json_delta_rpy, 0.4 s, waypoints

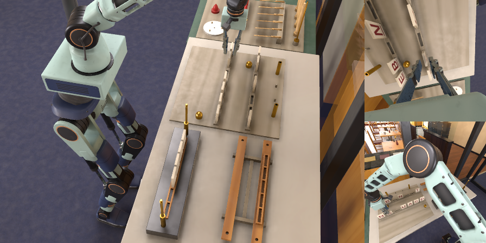R 492 321 100, 0 0 -100, -100 0 0, 26. Base. Camera 565 -934 1145, -14 62 -77, 98 22 0

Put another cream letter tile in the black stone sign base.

{"arm": {"position": {"x": 0.8, "y": -0.6, "z": -32.6}, "rotation": {"roll": 0.1, "pitch": 0.0, "yaw": 0.0}}}
